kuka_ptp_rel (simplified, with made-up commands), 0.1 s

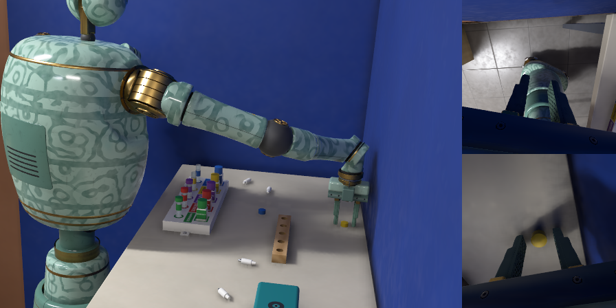R joints 64 54 -65 43 106 -91 -11, 496 -574 15, 0 0 -100, 41 -91 0, 40. L joints 97 53 -94 121 123 -107 -66, 400 221 176, 0 1 -100, 22 -98 -1, 28. Torso joints 374. Base. Camera -1013 -1267 731, 77 56 -31, 61 -79 5

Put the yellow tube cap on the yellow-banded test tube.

R: PTP_REL {A1 -0.10, A2 0.01, A3 0.03, A4 -0.06, A5 0.03, A6 0.07, A7 -0.11}
R: GRIP(0.0)
